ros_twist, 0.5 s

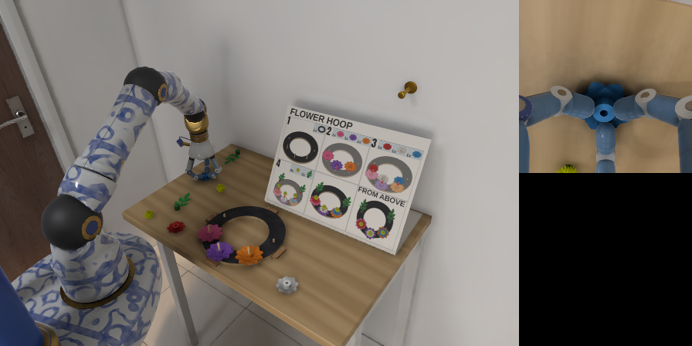R 620 15 6, -1 0 -100, 76 -65 -1, 19, tips 0 -20 132, 14 9 132, -14 9 132. Base. Camera -391 -595 777, 77 32 -56, 33 -94 -8

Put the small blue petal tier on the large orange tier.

twist: {linear: {x: 0.000, y: 0.000, z: 0.000}, angular: {x: 0.00, y: 0.00, z: 0.00}}
gripper: {position: 0.000}
thumb: {thumb_x: 0.000, thumb_y: 0.028, thumb_z: -0.018}
index: {index_x: -0.033, index_y: -0.020, index_z: -0.029}
middle: {middle_x: 0.034, middle_y: -0.020, middle_z: -0.028}
cmd_vel: {linear: {x: 0.000, y: 0.000}, angular: {z: 0.000}}
